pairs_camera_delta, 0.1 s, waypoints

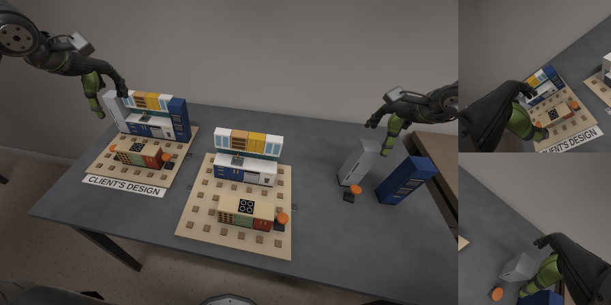R 401 -42 538, 0 67 74, 17 -73 66, 95, tips 15 -8 124, 24 102 126, 6 101 125, -10 40 66, -21 39 60. L -294 -125 501, 1 68 73, -19 72 -67, 75, tips 15 -2 124, 24 -92 125, 6 -92 125, -10 -40 66, -21 -40 59. Base. Head 12 47. Camera 576, 0 -68 -73

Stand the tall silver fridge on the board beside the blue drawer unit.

R: position x=+1 y=+6 z=+7 rotation rx=+0.0 ry=+0.0 rz=+0.0 grip=-19 thumb thumb_x=+0 thumb_y=+12 thumb_z=+0 index index_x=+0 index_y=-11 index_z=+0 middle middle_x=+0 middle_y=-12 middle_z=+0 ring ring_x=+0 ring_y=+0 ring_z=+0 little little_x=+0 little_y=+0 little_z=+0 | L: position x=-1 y=+0 z=+0 grip=-1 thumb thumb_x=+0 thumb_y=+0 thumb_z=+0 index index_x=+0 index_y=+0 index_z=+0 middle middle_x=+0 middle_y=+0 middle_z=+0 little little_x=+0 little_y=+0 little_z=+0 | base forward=+0 left=+0 turn_left=+0.0 | head pan=-0.4 tilt=+0.0
